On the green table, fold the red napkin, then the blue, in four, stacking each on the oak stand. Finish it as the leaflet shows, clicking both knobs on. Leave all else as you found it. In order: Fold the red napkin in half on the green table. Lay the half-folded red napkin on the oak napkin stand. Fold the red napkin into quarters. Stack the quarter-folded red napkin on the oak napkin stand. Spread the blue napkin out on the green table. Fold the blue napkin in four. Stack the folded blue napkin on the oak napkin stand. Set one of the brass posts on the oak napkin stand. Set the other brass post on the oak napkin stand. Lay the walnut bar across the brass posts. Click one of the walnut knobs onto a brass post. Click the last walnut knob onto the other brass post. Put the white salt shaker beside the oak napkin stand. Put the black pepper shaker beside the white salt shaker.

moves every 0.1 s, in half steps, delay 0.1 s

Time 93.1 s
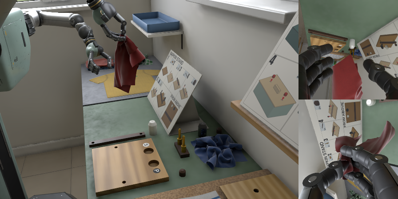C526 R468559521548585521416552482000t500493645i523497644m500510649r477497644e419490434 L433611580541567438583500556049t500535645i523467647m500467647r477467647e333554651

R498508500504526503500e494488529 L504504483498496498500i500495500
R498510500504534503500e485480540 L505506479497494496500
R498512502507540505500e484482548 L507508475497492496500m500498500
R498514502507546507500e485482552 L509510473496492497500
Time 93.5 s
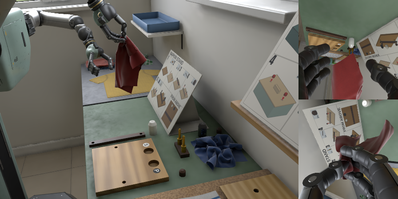C526 R468561521550586514413550500000t500493645i523497644m500510649r477497644e418488440 L434612577544565438581500558060t500539645i523462647m500462647r477462647e334554651

R500516502507550509500e485484556 L510512470495490495500
R500518502509552509500e483486559 L510512468495490495500
R500516502509550507500e485492556 L510510466495490495500
R500516500507552507500e485496558 L510510466495490495500
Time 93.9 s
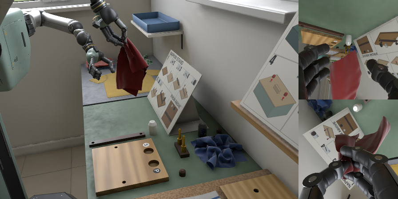C526 R468565522547588502417544535000t500493645i523497644m500510649r477497644e415485452 L437615571550562440577500564061t500540645i523462647m500461647r477461647e337554651

R500516500507552509500e489500558 L510512468495490495500
R500516502509552509500e491502554 L510510468495490495500
R500516502509552507500e498510549 L510512468496490497500
R500516500509552507500e500514548 L510512468495490495500
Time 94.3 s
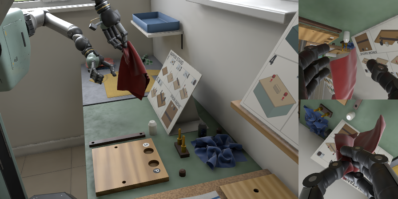C526 R469569523540591490435536567000t500493645i523497644m500510649r477497644e412484463 L440618564557558441572500569061t500540645i523462647m500461647r477461647e342553652

R500518500509552509500e500516544 L510512468495490495500
R500516502509550507500e507520539 L510510468495492495500
R500514502507546507500e511522535 L508508471496492497500
R502512498507540507500e502514532 L507508475497492496500
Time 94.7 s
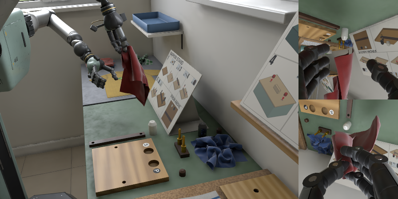C526 R469573523529594482464528589000t500493645i523497644m500510649r477497644e412487472 L443620558563554443567500574061t500540645i523462647m500461647r477461647e350554652

R500510498505534505500e501512526 L505508477497494496500
R498506498504528503500e507516519 L503506479497494496500
R498506500504522503500 L502504486
R500504498502516502500 L500500488498498498500
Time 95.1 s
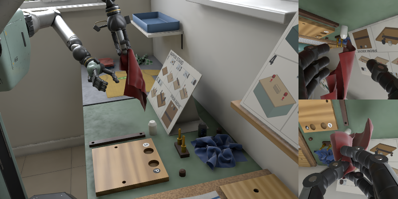C526 R469575524520596480488523597000t500493645i523497644m500510649r477497644e413490476 L444622554567551446563500578061t500540645i523462647m500461647r477461647e357555651

R499502496502508500500 L501498494
hold
R497498496500500500500
hold
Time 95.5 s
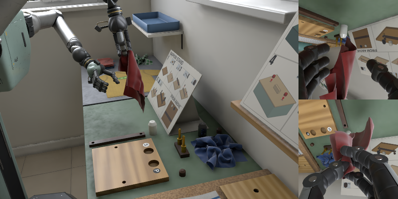C526 R470576524518596480495521598000t500493645i523497644m500510649r477497644e415491477 L445623552568550446562501578061t500540645i523462647m500461647r477461647e359556651

R498498498
hold
hold
hold
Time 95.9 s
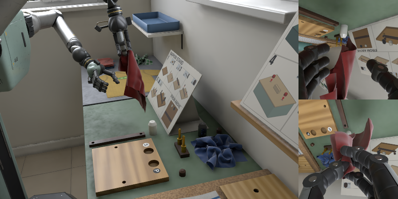C526 R469576524517596479495522597000t500493645i523497644m500510649r477497644e414491477 L445623552568550446562501578061t500540645i523462647m500461647r477461647e359556651

hold
hold
hold
hold
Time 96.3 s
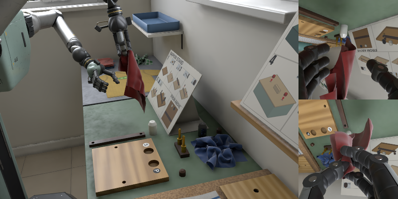C526 R469576524517596479495522598000t500493645i523497644m500510649r477497644e414491477 L445623552568550446562501578061t500540645i523462647m500461647r477461647e359556651

hold
hold
hold
hold
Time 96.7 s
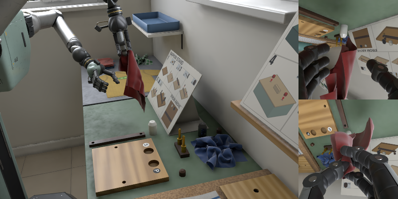C526 R469576524517596479495522598000t500493645i523497644m500510649r477497644e414491477 L445623552568550446562501578061t500540645i523462647m500461647r477461647e359556651

hold
L510500487
L523500477
L536500469
L542500466
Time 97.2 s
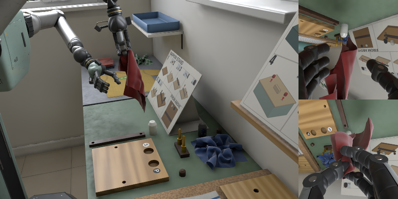C526 R469576524518596479495522597000t500493645i523497644m500510649r477497644e414491477 L447623550568550446562501578061t500540645i523462647m500461647r477461647e364556650

L543498462
L543498462
L543498462
L543498462
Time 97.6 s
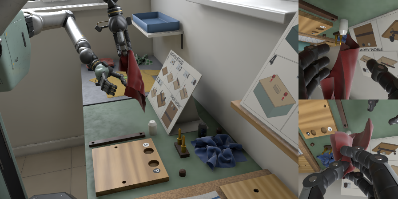C526 R470576524517596479495522597000t500493645i523497644m500510649r477497644e414491477 L457623543568550446562501578061t500540645i523462647m500461647r477461647e378557646

L541500462
L538498467
L531498472
L521498479
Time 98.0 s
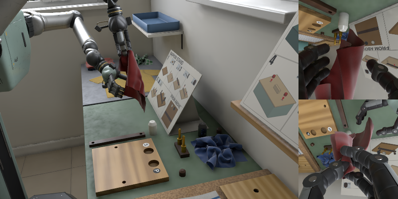C526 R470576524517596479495522597000t500493645i523497644m500510649r477497644e414491477 L467623535568550446562501578061t500540645i523462647m500461647r477461647e391558640

L509498489
hold
hold
hold
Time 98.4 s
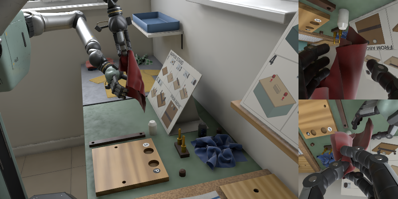C526 R470576524517596479495522598000t500493645i523497644m500510649r477497644e414491477 L470623533568550446562501578061t500540645i523462647m500461647r477461647e394558638

hold
Lt500498500i500502500m500502500r500502500
Lt500495500i500505500m500505500r500505500
L500498498
Lt500495500i500505500m500505500r500505500
Lt500495500i500505500m500505500r500505500
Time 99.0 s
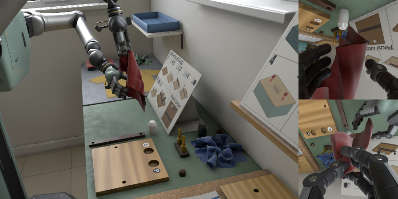C526 R469576524517596479495522597000t500493645i523497644m500510649r477497644e414491477 L470623533568550446562501578055t500537645i523465647m500465647r477465647e394558638

Lt500495500i500505500m500505500r500505500
Lt500495500i500505500m500505500r500505500
Lt500495500i500505500m500505500r500505500
Lt500495500i500505500m500505500r500505500
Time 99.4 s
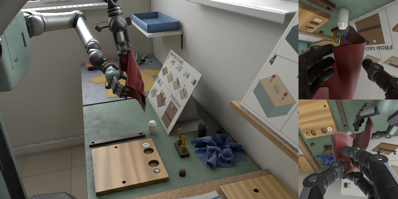C526 R469576524517596479495522598000t500493645i523497644m500510649r477497644e414491477 L470623533568550446562501578044t500532645i523470647m500470647r477470647e394558638

Lt500495500i500505500m500505500r500505500
Lt500495500i500505500m500505500r500505500
Lt500495500i500505500m500505500r500505500
Lt500495500i500505500m500505500r500505500
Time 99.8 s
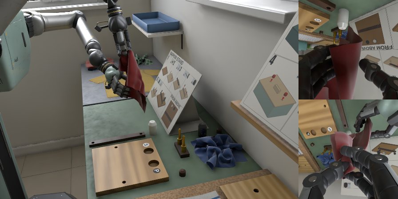C526 R469576524517596479495522598000t500493645i523497644m500510649r477497644e414491477 L470623533568550446562501578033t500527645i523476647m500476647r477476647e394558638

Lt500495500i500505500m500505500r500505500
Lt500495500i500505500m500505500r500505500
Lt500495500i500505500m500505500r500505500
Lt500495500i500505500m500505500r500505500
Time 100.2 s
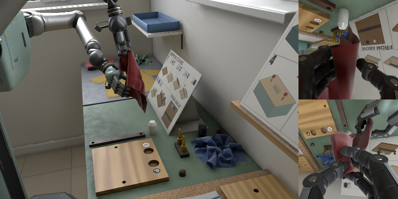C526 R469576524517596479495522598000t500493645i523497644m500510649r477497644e414491477 L470623533568550446562501578022t500521645i523482647m500482647r477482647e394558638

Lt500495500i500505500m500505500r500505500
Lt500495500i500505500m500505500r500505500
Lt500495500i500505500m500505500r500505500
Lt500495500i500506500m500505500r500505500
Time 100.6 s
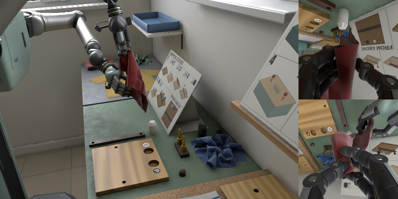C526 R469576524517596479495522598000t500493645i523497644m500510649r477497644e414491477 L470623533568550446562501578011t500516645i523488647m500487647r477487647e394558638

Lt500495500i500506500m500505500r500505500
Lt500495500i500506500m500505500r500506500
Lt500495500i500506500m500505500r500506500
Lt500495500i500506500m500506500r500506500
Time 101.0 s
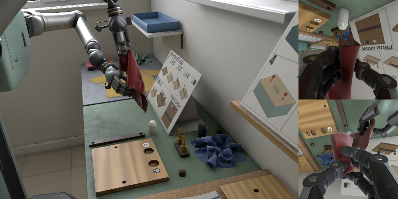C526 R469576524517596479495522598000t500493645i523497644m500510649r477497644e414491477 L470623533568550446562501578000t500511645i523494647m500493647r477493647e394558638

Lt500494499m500507499r500505499
Lt500497498i500502499m500505498r500501499
Lt500492497i500503499m500507497r500503499
Lt500488495i500505498m500509496r500504498
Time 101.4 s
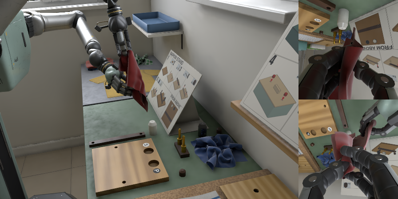C526 R469576524517596479495522597000t500493645i523497644m500510649r477497644e414491477 L470623533568550446562501578000t500510646i523500647m500493649r477499646e394558638

Lt500486494i500506498m500511496r500506498
Li500504498m500511495
Lt500487494
hold
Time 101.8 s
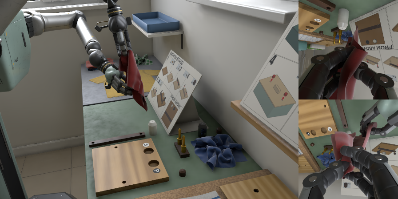C526 R469576524517596479495522597000t500493645i523497644m500510649r477497644e414491477 L470623533568550446562501578000t500508646i523505645m500491649r477503645e394558638

L499496496
hold
hold
hold
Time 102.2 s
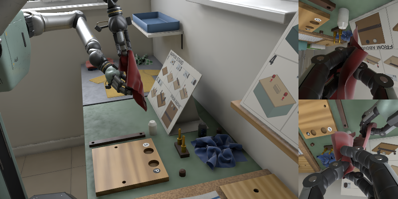C526 R469576524517596479495522598000t500493645i523497644m500510649r477497644e414491477 L470623532568550446562501578000t500507645i523505644m500491649r477503645e395558638

hold
L499496496
hold
hold
hold
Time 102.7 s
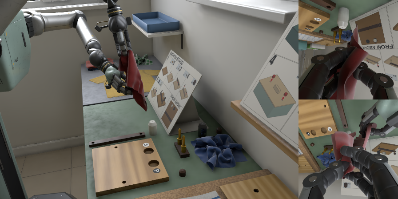C526 R469576524517596479495522598000t500493645i523497644m500510649r477497644e414491477 L470623532568550446562501578000t500507645i523505644m500490649r477504645e395557638

L500498498
L500496498
hold
hold
